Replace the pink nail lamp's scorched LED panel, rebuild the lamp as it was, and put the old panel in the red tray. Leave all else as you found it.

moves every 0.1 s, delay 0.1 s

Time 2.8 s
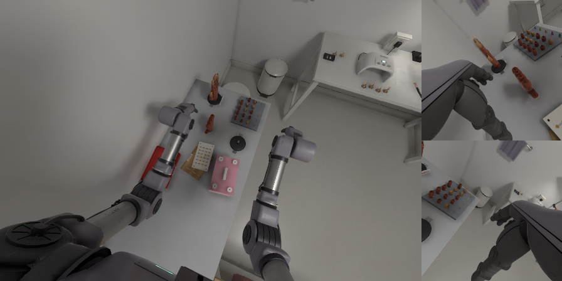C569 R585684319500600500538500592096t515488623i526605624m505606625r484606622l460602603e538643226 L474693354500600500462500408096t515512623i526395624m505394625r484394622l460398603e446648254

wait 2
Lr501511501l501502501
Lr504542494l505524507
Lr505563467l511553495
Lr504552447l512561467
Lr501524457l507539454
Lr500504478l502511465
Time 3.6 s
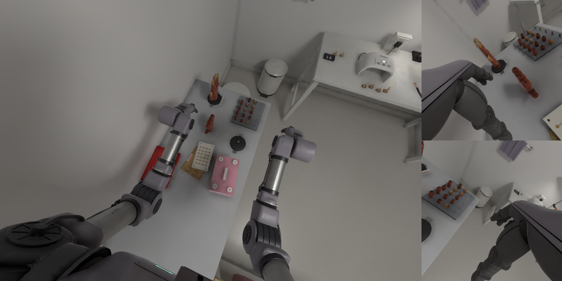C569 R585684319500600500538500592096t515488623i526605624m505606625r484606622l460602603e538643226 L474693354500600500462500408096t515512623i526395624m505394625r489457592l471451598e446648254

Lr500501493l499498484
Lr500500495l500500494
R500497500 L500497500r500499496l500500496
R500490500e500491500 L500490500e500491500
R500482500e500482500 L500482500l500500499e500482500
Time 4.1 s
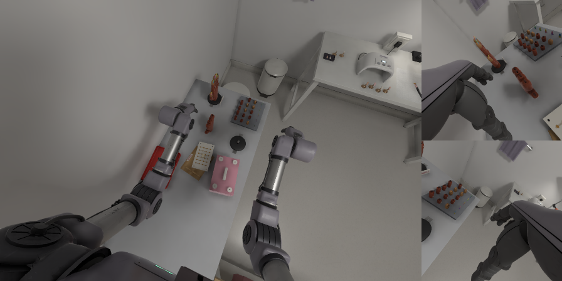C569 R585684319500600500538500592096t515488623i526605624m505606625r484606622l460602603e538643226 L474693354500600500462500408096t515512623i526395624m505394625r489460567l473463561e446648254

R500476501e500477500 L500476501e500477500
R500476500e500478501 L500476500e500479500
R500477500e500479500 L500477500e500479500
R500482500e500480500 L500482500e500480500
R500489500e500483499 L500489500e500483500
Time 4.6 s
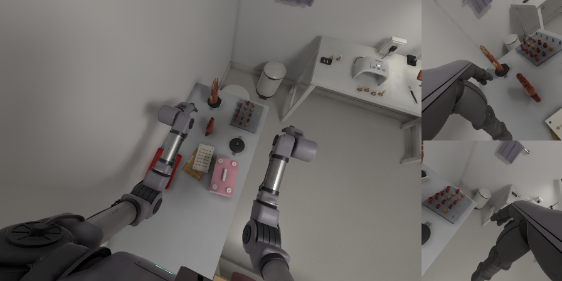C569 R585677321500600500538500593096t515488623i526605624m505606625r484606622l460602603e539637228 L474685356500600500462500407096t515512623i526395624m505394625r489460566l473462560e447643255

hold
hold
hold
hold
hold
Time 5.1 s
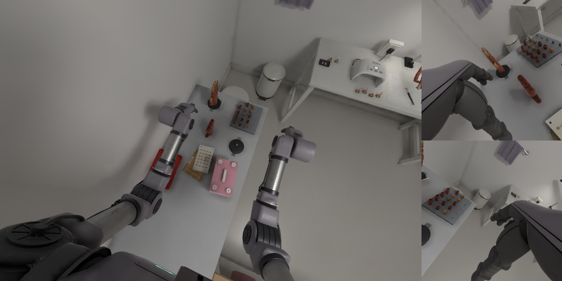C568 R585683321500600500538500593096t515488623i526605624m505606625r484606622l460602603e539642228 L474692355500600500462500407096t515512623i526395624m505394625r489460566l473462560e447648255

B500500498
B498499491
B496497482
B495495471
B493494462
B491493453
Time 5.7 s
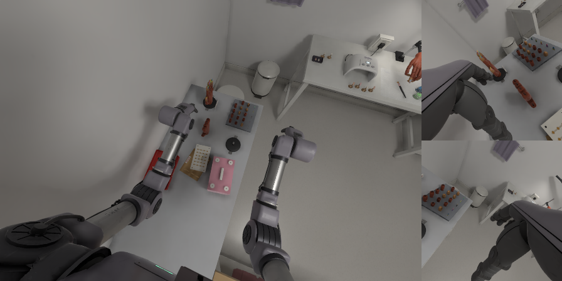C569 R584684319500600500539500592096t515488623i526605624m505606625r484606622l460602603e537643226 L473693354500600500461500408096t515512623i526395624m505394625r489460566l473462560e445649254

B490493446
B489492439
B487491433
B486489428
B486489424
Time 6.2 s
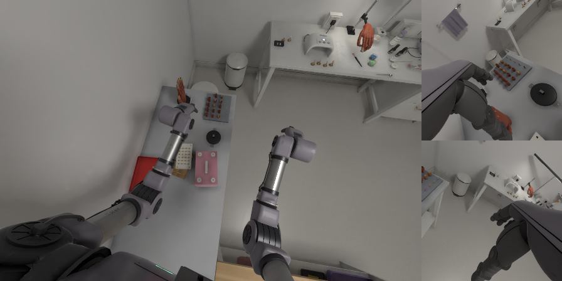C569 R588685314500600500541500591096t515488623i526605624m505606625r484606622l460602603e538644223 L479694353500600500458500409096t515512623i526395624m505394625r489460566l473462560e447649254

B485489419
B485489419
B484489417
B485489421
B485489421
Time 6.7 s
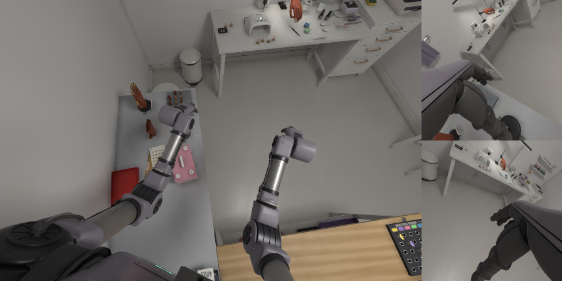C569 R587685315500600500541500591096t515488623i526605624m505606625r484606622l460602603e537644223 L477694353500600500459500409096t515512623i526395624m505394625r489460566l473462560e446650254

B485489424
B486490428
B487491433
B489492439
B491492449
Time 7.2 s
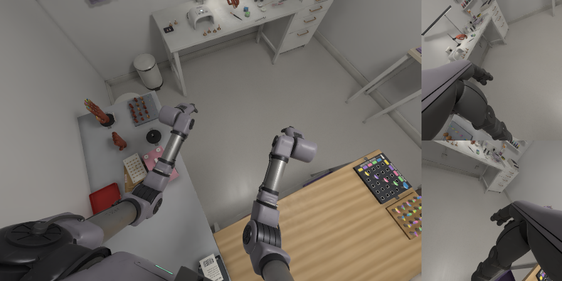C569 R591689315500600500541500591096t515488623i526605624m505606625r484606622l460602603e542648223 L481698353499600500459500409096t515512623i526395624m505394625r489460566l473462560e450654253

B492493457
B493495464
B495497473
B497498484
hold
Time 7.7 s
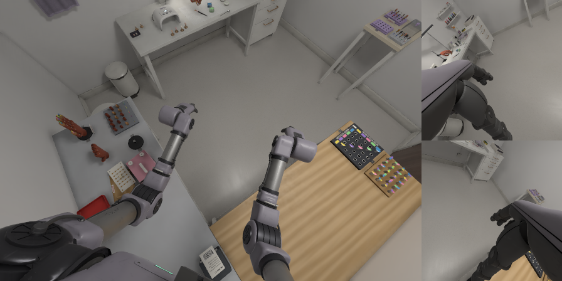C569 R588684319500600500539500592096t515488623i526605624m505606625r484606622l460602603e540642227 L477692355500600500461500408096t515512623i526395624m505394625r489460566l473462560e448648255

hold
hold
hold
hold
L492501494500501500500t500498501i500501501m500502500
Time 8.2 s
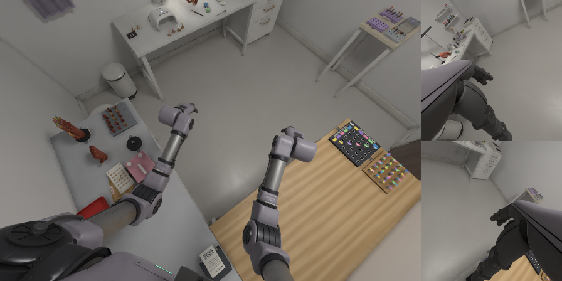C569 R582684320500600500538500593096t515488623i526605624m505606625r484606622l460602603e536643227 L471693354500600500462500407096t515512623i526395624m505394625r489460566l473462560e444648254

L482503487500503500500t500495501i500505501m500505500
L469506477500505500500t500492501i499508501m500508500
L460507469500506500500t500490501i499509500m500510500
L453509464500507500500t500490500i500506499m500511500
L451509463500508500500t500489500m500511500
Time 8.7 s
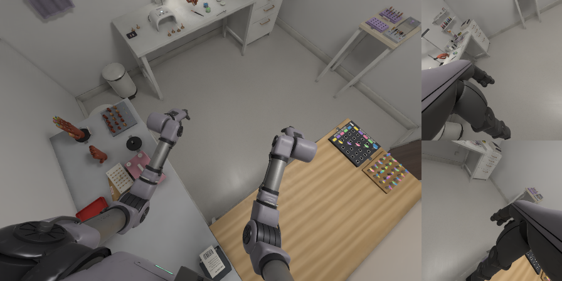C569 R582684320500600500538500593096t515488623i526605624m505606625r484606622l460602603e536643227 L459695345500600500457500410086t515504624i525405627m505402625r489460566l473462560e430650245

L450509462499509499500t500489500i500504499m500511500
L451508463499508499500t500489500i499507499m500511500
L450509463500508500500t500489500i499509500m500511500
L449509462500508500500t500489500i499510500m500511500
L449509462500508500500i499511500m500505500
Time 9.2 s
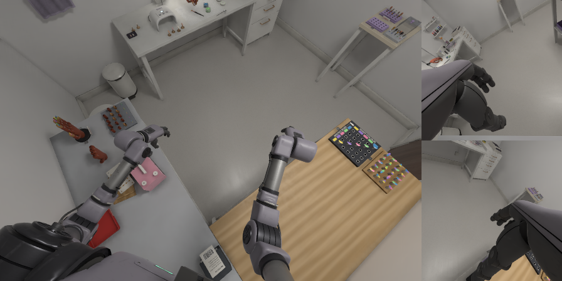C569 R582684320500600500538500593096t515488623i526605624m505606625r484606622l460602603e536642227 L433699325500600500443500418056t515487624i524415625m505419625r489460566l473462560e393641229

L450509462499508500500t500498500i500505500m500504500
L453509464499507499500t500498500i500505500m500502500
L455508467500507499500i500501500
L465505475500506500500t500489498i500506499m500506498r500500498l500500498
L477504483t500499500i500501500m500501500r500501500l500500499
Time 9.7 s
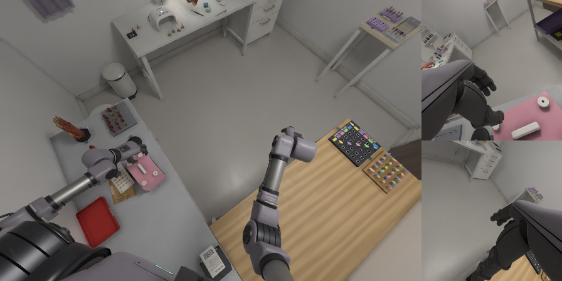C569 R582684320500600500538500593096t515488623i526605624m505606625r484606622l460602603e536642227 L407704305500600500432500426040t515480625i523425626m505427625r489460566l473462560e363612225

L489502492500502500500i500501500m500499500r500500501l500500501
L497501497m500497501r500500501l500500501
hold
hold
L499504504499509500500t500498500i500502500m500501500
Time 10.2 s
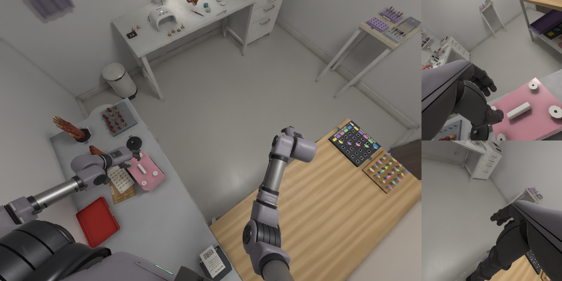C569 R582684320500600500538500593096t515488623i526605624m505606625r484606622l460602603e536642227 L401705300500600500429500429037t515479624i523427625m505427625r489460566l473462560e358604227

L497508508499519501500t500497500i500501500
L497509513500526501500t501488498i500505499m500505499r500500498l500500499
L498510512500530500500t500499500i500502500m500502500r500500499l500500501
L499511513500533499500t500491498i500505499m500504499r500500499l500500499
L497513516500538499500t499505501i500499501m500500501r500500501l500500501
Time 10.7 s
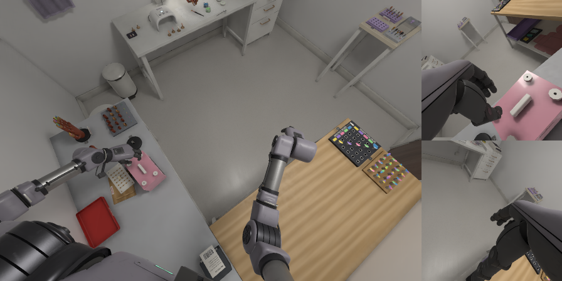C569 R582684320500600500538500593096t515488623i526605624m505606625r484606622l460602603e536643227 L399709305499600500410499457027t516472624i523430625m505430625r489460565l473462559e361608237

L496516519500544500500
L496517520500546501500
L497517519499546501500m500499500
L498514515499538501500
L499509510499527501500
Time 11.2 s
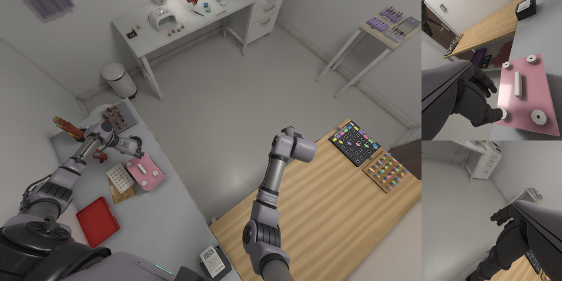C569 R582684320500600500538500593096t515488623i526605624m505606625r484606622l460602603e536642227 L397717314501600501406501533032t515476625i523430626m505430626r489460566l473462560e384630256

L498506504499515502500
hold
L498501500
hold
hold
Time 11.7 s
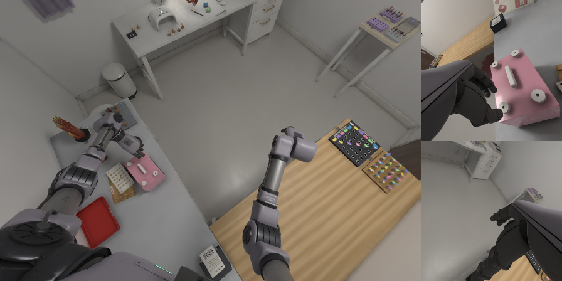C569 R582684320500600500538500593096t515488623i526605624m505606625r484606622l460602603e536642227 L397720317500600500417500556032t515477625i523430626m505430625r489460566l473462560e395633266

L500505500
L500511500
L500517500
L499519500
L499518501
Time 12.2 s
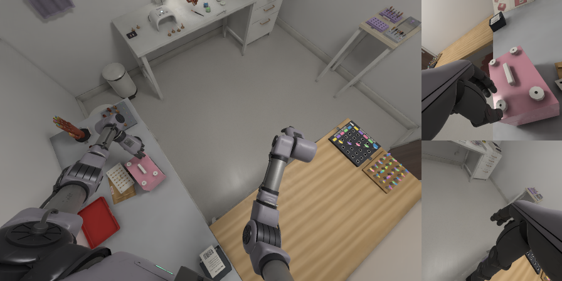C569 R582684320500600500538500593096t515488623i526605624m505606625r484606622l460602603e536643227 L397724317500600500417500556032t515477625i523430626m505430625r489460566l473462560e399633270

L500513500
L501506500
hold
hold
hold
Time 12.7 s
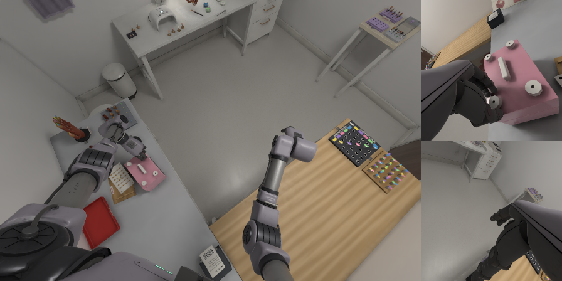C569 R582684320500600500538500593096t515488623i526605624m505606625r484606622l460602603e536642227 L397729316500600500417500556032t515477625i523430626m505430625r489460566l473462560e407630280

Lt500495500i500505500m500504500
Lt500494500i499506500m500505500
Lt500494500i499507500m500505500
Lt500495500i499507500m500505500
Lt500500499i499507500m500505500
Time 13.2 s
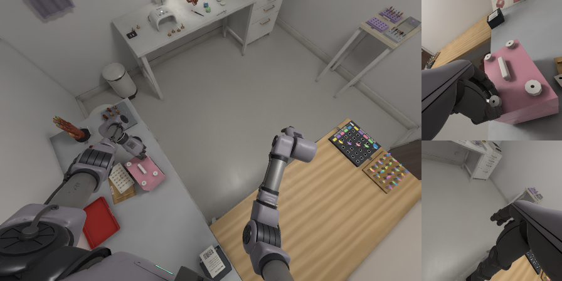C569 R582684320500600500538500593096t515488623i526605624m505606625r484606622l460602603e536642227 L397729317500600500417500556022t515472625i522436626m505435625r489460566l473462560e407630279

Li499507500m500505500
Li500502499m500505500
Lm500503500
Lt501493499i499506498m500502499l500500499
Lt501488498i499509498m500504498r500500497l500500497
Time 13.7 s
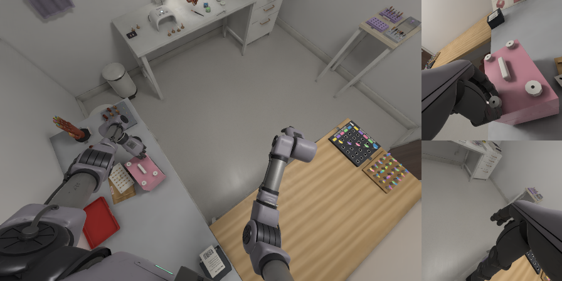C569 R582684320500600500538500593096t515488623i526605624m505606625r484606622l460602603e536642227 L397729316500600500417500556019t515473624i522439626m505440626r489460566l473462560e407630279

hold
Lm500504498r500500497
L499500501500493500500r500500497l500500498
L499501501500479500500l500500498
L500501501501465500500t501489497i499509497m500505498r500500497l500500498
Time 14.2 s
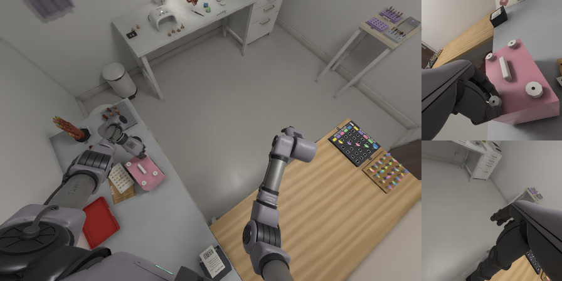C569 R582684320500600500538500593096t515488623i526605624m505606625r484606622l460602603e536642227 L397730317500600499413500549016t514471624i522440626m505439625r489460562l473462556e406630278

L500500500501454500500t502488496i499510496m500506497r500499497l500500498
L500500500501448500500t502486496i499511496m500507497l500500498
L500500500501445499500r500499497l500499498
L500500500501446499500r500499498l500499498
L499500499500451499500i499510497r500499498l500499498
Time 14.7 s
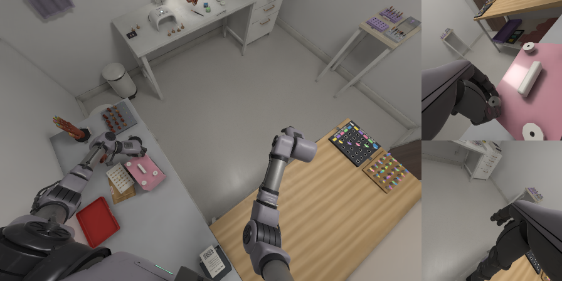C569 R582684320500600500538500593096t515488623i526605624m505606625r484606622l460602603e536642227 L397730317499600499407499464016t514471624i522441626m505440625r488459557l473462553e385633250

L499500499501454500500
L499500499501460500500
L500500499501464500500r500499500l500499499
L500500499501465500500
L500500499501466500500
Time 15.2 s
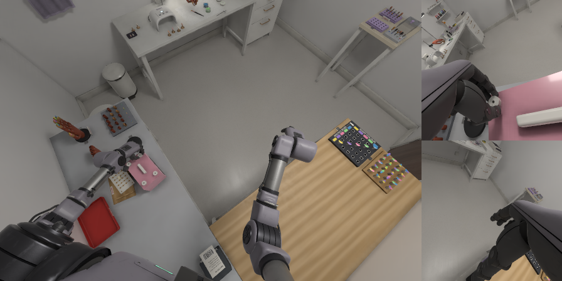C569 R582684320500600500538500593096t515488623i526605624m505606625r484606622l460602603e536643227 L397729317500600499457499410016t514471624i521441626m505440625r488457556l472461551e383634231

L500500499501467500500
L500500499501466501500
L501500499501464501500
L501500499500458500500
L500501499500453500500
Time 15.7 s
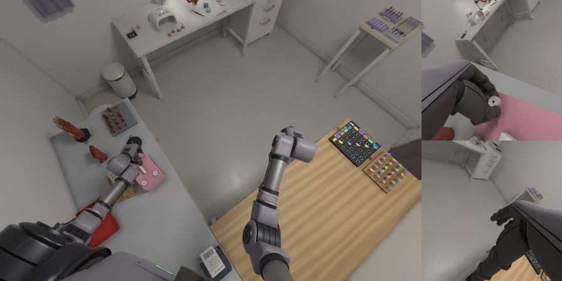C569 R582684320500600500538500593096t515488623i526605624m505606625r484606622l460602603e536643227 L397729317500600500519500402016t514470624i522440626m505439625r488457556l472460551e394641223

L500501499500448501500
L500500499500446501500
L500500499500445501500
L500500498500445501500
L501500498499444500500
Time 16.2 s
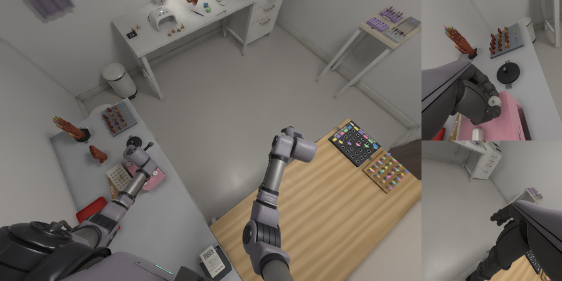C569 R582684320500600500538500593096t515488623i526605624m505606625r484606622l460602603e536643227 L396729318500600501592500460016t514471624i522440626m505439625r488457556l472460551e410648230

L501500498499445500500
L501500498499445500500
L501500498498445500500
L501500499498444500500
L502500499499447500500
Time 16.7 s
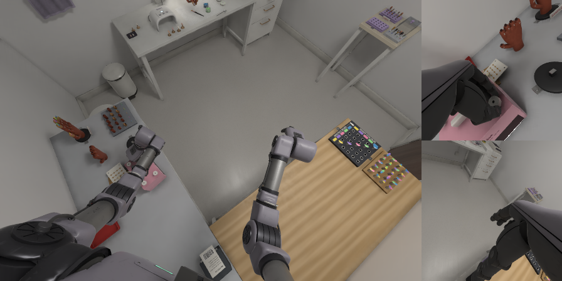C569 R582684320500600500538500593096t515488623i526605624m505606625r484606622l460602603e536643227 L396729317500600501583500556016t514471624i522441626m505440625r488457556l472460551e421647254

L502500499499454500500
L502500499499465499500t504487496l500499500
L502500499499480499500
L502500499499492500500
Lt502488497i499509497m500505498
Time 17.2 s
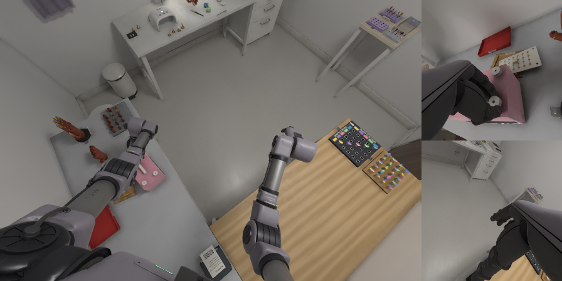C569 R582684320500600500538500593096t515488623i526605624m505606625r484606622l460602603e536643227 L396729317500600500534500594016t516471624i522441626m505440625r488457556l472460551e423639274

L501500500t500490497m500503498
Lt500492498i499506498m500503499
Lt500498500i500502500m500501500
Lt501500500i500499500m500500501
Lt501500500m500499500
Lt500501499i500499499
Lt500501500m500499499
L500500500500503500500t500504500i500497500m500497500
L500500500500515500500t499507500i501492500m500492500r500501503l500501503
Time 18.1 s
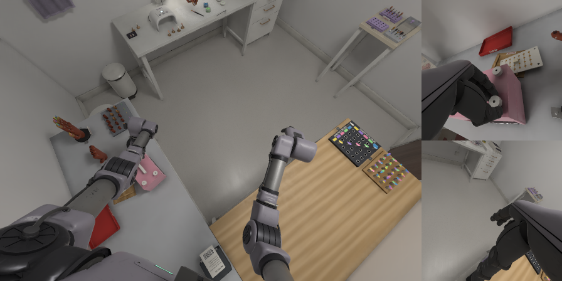C569 R582684320500600500538500593096t515488623i526605624m505606625r484606622l460602603e536642227 L396729317499600500534501594020t516473624i522438626m505439625r488457556l472460551e423638275

L500500500500530500500t499505500i501489499m500492500r500502506l500501504
L499501499500542500500t499502500i501493499r500503507l500501504
L499501500500551500500t499499500i500498499r500502506l500501504
L499500500501554500500t499498500i500501500r500501504l500501504
L500500501501554500500t500498500l500501504
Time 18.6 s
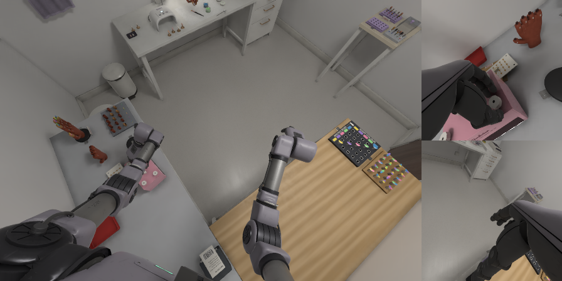C569 R582684320500600500538500593096t515488623i526605624m505606625r484606622l460602603e536642227 L396729317500600499581501559034t515478624i523428625m505430625r489460563l473461555e422646259

L500500501501554500500l500501502
L500500501501555500500r500500501l500501501
L500500500501555500500
L500500500501555500500
L500500500501555500500
